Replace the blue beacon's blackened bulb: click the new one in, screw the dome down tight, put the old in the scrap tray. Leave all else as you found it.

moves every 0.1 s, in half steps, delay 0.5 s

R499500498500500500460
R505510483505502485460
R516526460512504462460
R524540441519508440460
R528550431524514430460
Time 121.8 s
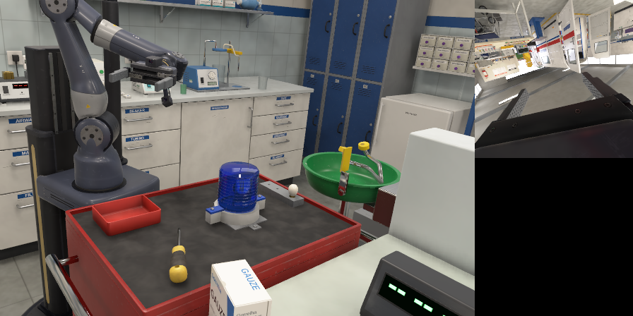C519 R438536496476508403597507476110e377495546

R531554425526520425500
R533554425526524425500
R533552427527530427500
R534550429528534431500
R535552426529538432500
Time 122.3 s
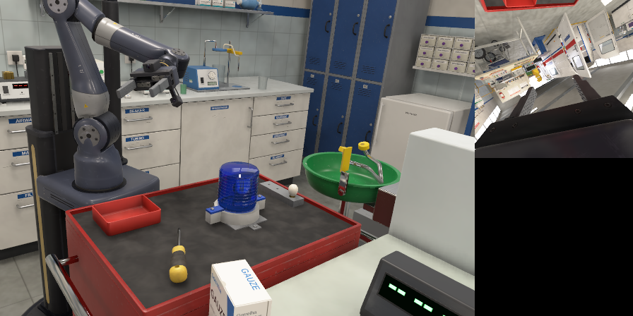C519 R442543486477525406593478471072e378494549

R534550429530542436500
R534550429531548438500
R534548429532552442500
R534548429533554448500
R533546431535556454500
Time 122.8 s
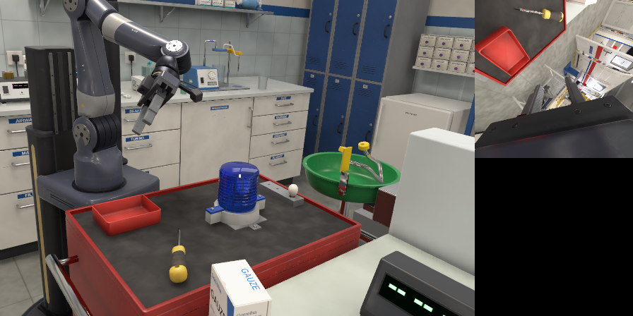C519 R450557466483561423550438440046e390493551

R534546433536558458500
R535544430537562461500
R533544431539564467500
R533544431541564473500
R532540435541562479500
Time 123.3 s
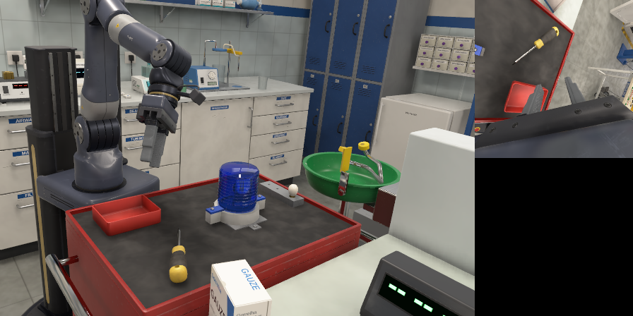C519 R460570446493587452481451415046e408494536

R531538438539560484500
R529534443536554487500
R525528451533548492500
R521522457528542496500
R518516466523534498500
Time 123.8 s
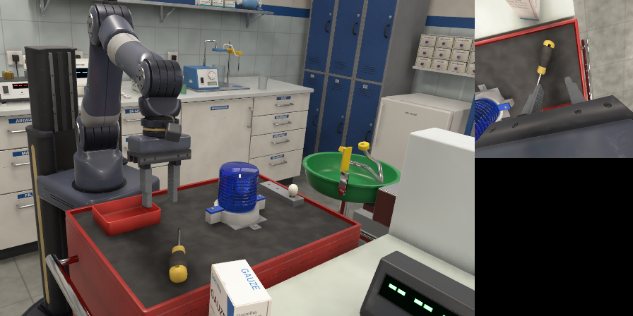C519 R469583427505599488424496435046e421506507

R512510479516522498500
hold
hold
R498496501
hold
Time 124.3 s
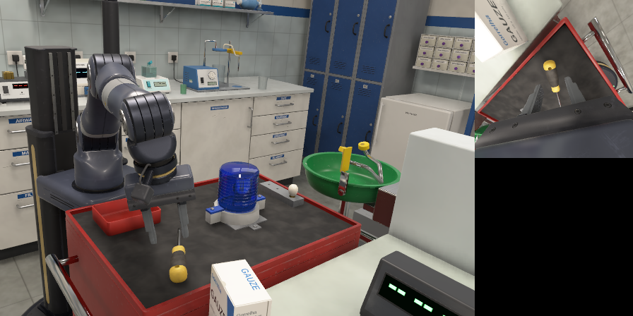C519 R476591413514598516404518479046e429532481

hold
hold
R499498503
hold
R502514506
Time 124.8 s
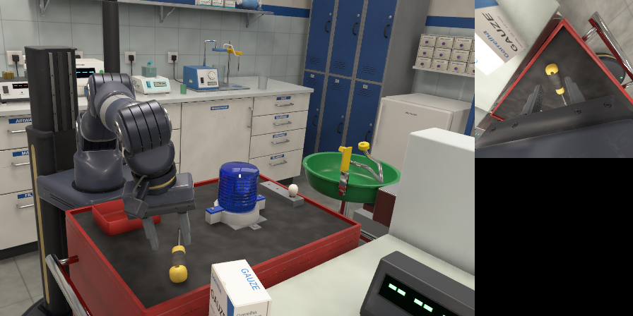C519 R477592411516597520403519487046e431541475

R507542513500498500500
R510558516
R510562516500498500500
R507554514
R506540511498498501484
R503524508
hold
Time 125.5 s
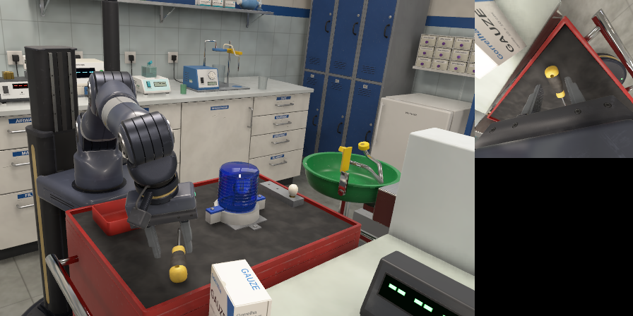C519 R478599412516597520403519486046e431540476

hold
hold
hold
hold
hold
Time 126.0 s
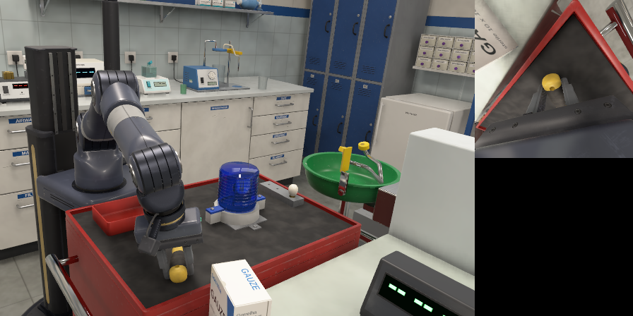C519 R480610414515597520403518484032e433540477

hold
R497498503
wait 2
R497490503497502499500
R492446503482506504500
R487396505465508510500
R484374516452512513500
R484382527443514514500
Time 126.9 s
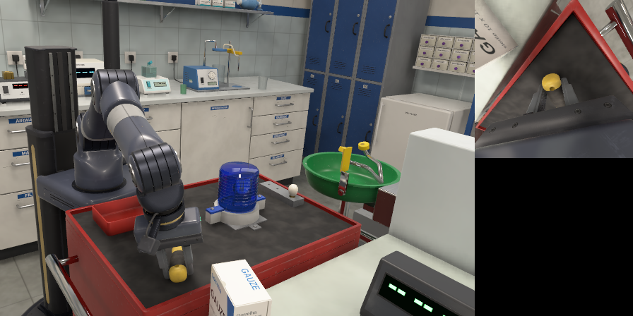C519 R480610415515597520403518484032e432539477

R487402541441514513500
R488420551441514513500
R489428563440514511500
R491436569440514511500
R493444577439514509500
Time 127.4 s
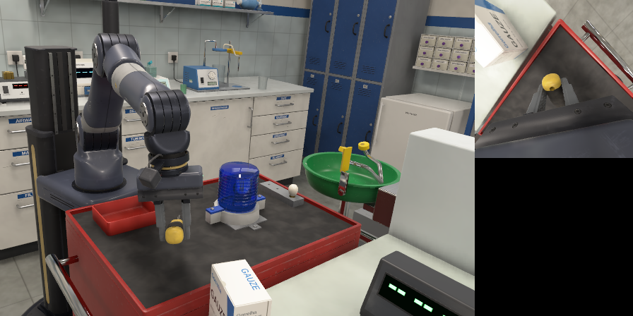C519 R477592416510599496401509488032e429521491

R496452584441512506500
R498460590439512507500
R498468596436512506500
R501478597437508503500
R501486599437506501500
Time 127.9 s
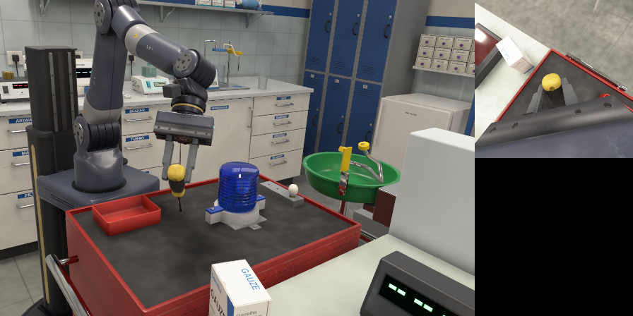C519 R475568433494578437400494502032e421500523

R504498602435506502500
R505510598439506502500
R501528570456504501500
R499542539475502500500
R496540514490502501500
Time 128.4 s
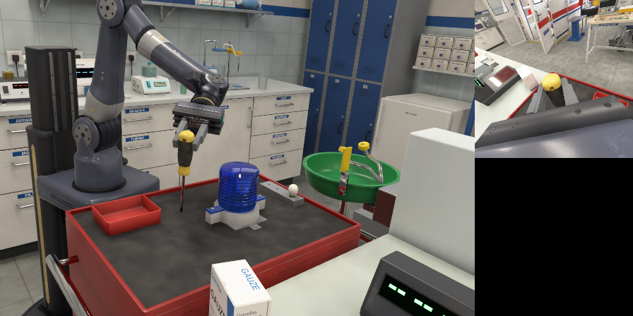C519 R475560459484530406401495515032e418496539

R496532501498502501500
R497518497514502497500
R497508497530502494500
R496504499542502492497
R497506499550502491500
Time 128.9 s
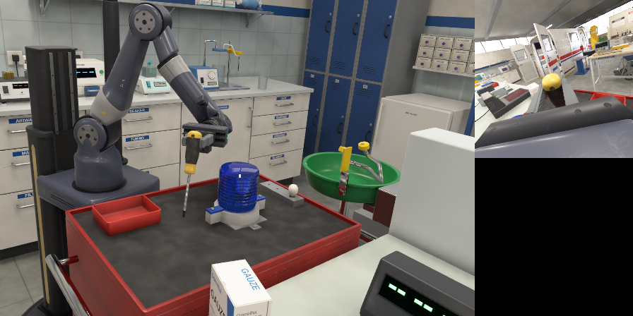C519 R477567479482491402402500518032e438503542

R497504499552500490500
R498504501552500490500
R498504501550500491500
R500506500550500491500
R498504501550500491500
